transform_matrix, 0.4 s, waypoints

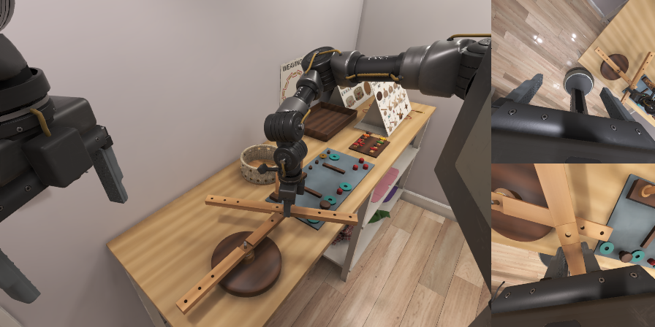R 437 -253 941, 0 0 -100, 4 -100 0, 32. L 588 236 1352, 0 0 -100, 0 -100 0, 110. Camera 367 357 1552, 25 -78 -58, -96 -28 -5
right matrix: 0.999 0.037 -0.001 0.437 0.037 -0.999 0.000 -0.253 -0.001 0.000 -1.000 0.941; gripper: 0.032
left matrix: 1.000 0.000 0.000 0.588 0.000 -1.000 0.001 0.236 0.000 -0.001 -1.000 1.352; gripper: 0.110

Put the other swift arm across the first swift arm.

right matrix: 0.920 -0.392 0.002 0.516 -0.392 -0.920 0.004 -0.107 0.000 -0.004 -1.000 0.954; gripper: 0.000
left matrix: 1.000 0.000 -0.001 0.587 0.000 -1.000 0.000 0.236 -0.001 0.000 -1.000 1.352
